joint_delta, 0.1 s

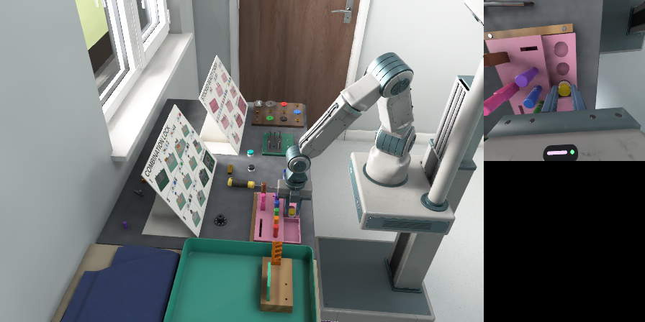R joints -60 29 -33 124 29 34 96, 410 215 42, 1 0 -100, -100 0 -1, 24. Torso joints 469. Base. Camera 492 1189 1005, 7 -79 -61, -100 -9 0

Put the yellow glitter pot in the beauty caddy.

R499512499501519493484476 B500500500
